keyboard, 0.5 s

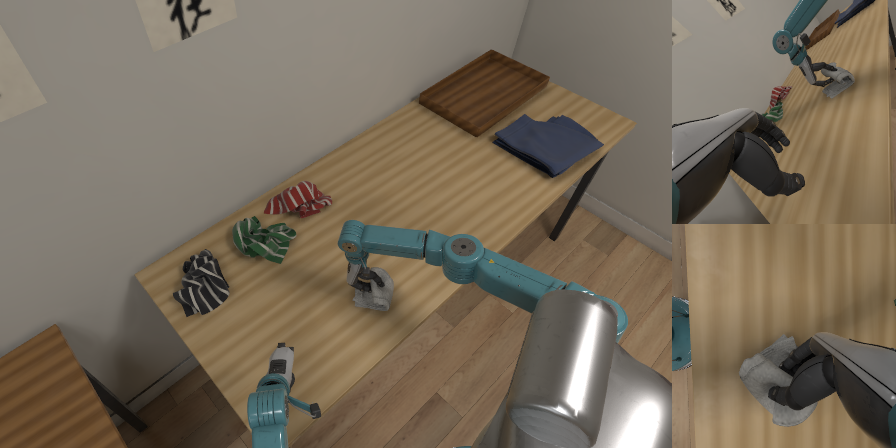R 97 1163 705, 73 68 -5, -68 74 3, 12, tips 15 32 124, 21 58 125, 5 60 126. L -130 1052 407, 0 99 17, 4 17 -98, 46, tips 15 -17 124, 21 -77 125, 4 -77 125. Base. Camera 1223, -1 78 63, 100 2 0

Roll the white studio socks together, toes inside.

R> a3 f1 l1 x2 L> x1
